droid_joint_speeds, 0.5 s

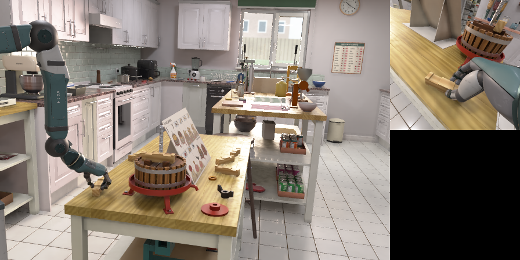R joints 103 71 109 -45 39, -28 -512 32, 32 -31 -90, -69 -72 0, 22, tips 15 27 124, 21 64 125, 4 64 125. Torso joints 811. Base. Camera -1125 204 531, 64 -74 -21, -75 -66 4

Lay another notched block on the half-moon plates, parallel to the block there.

[0.00, 0.00, 0.00, 0.00, 0.00, 0.97, 0.008, 0.061, -0.031, -0.003, -0.042, -0.019, 0.001, -0.026, -0.011, 0.000, 0.000, 0.000, 0.000]
